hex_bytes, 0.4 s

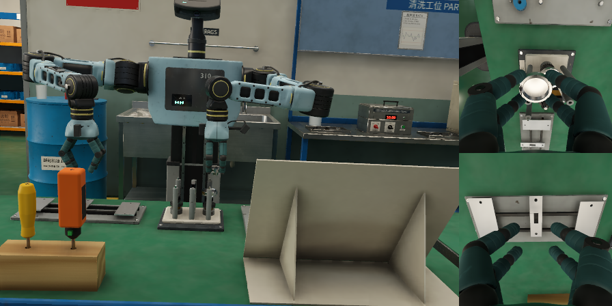R -397 289 1160, 0 100 0, 100 0 3, 39, tips 18 -28 131, 19 27 131, -19 27 131, -19 -27 131. L -26 274 1164, 1 100 0, 5 0 -100, 24, tips 19 20 131, 19 -20 131, -19 -20 131, -19 21 130. Base. Camera 415, 1 19 98, 100 -5 0

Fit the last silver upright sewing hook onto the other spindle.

8017F5803800800800A6080080080080080080080080080080080080045D8FE8818017FD818EAB800800800800800800800800800800800800800800800
